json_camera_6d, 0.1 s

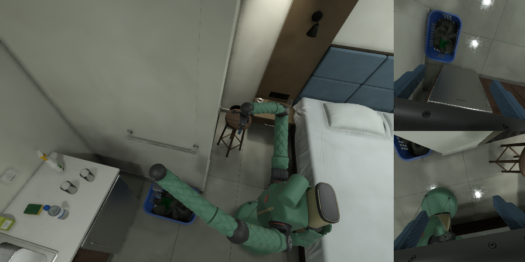R 336 -31 1449, -4 59 81, 24 -78 58, 110. L -201 329 1092, -4 59 81, -24 78 -58, 110. Camera 2362, 4 -59 -81
{"right": {"position": [0.336, -0.031, 1.449], "rotation": [-0.971, -0.211, 0.111, 0.236, -0.779, 0.581], "gripper": 0.110}, "left": {"position": [-0.201, 0.329, 1.092], "rotation": [0.971, 0.212, -0.112, -0.237, 0.779, -0.581], "gripper": 0.110}}

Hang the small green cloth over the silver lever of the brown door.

{"right": {"position": [0.336, -0.020, 1.465], "rotation": [-0.971, -0.211, 0.111, 0.236, -0.780, 0.580], "gripper": 0.110}, "left": {"position": [-0.201, 0.341, 1.108], "rotation": [0.971, 0.211, -0.112, -0.237, 0.780, -0.580], "gripper": 0.110}}
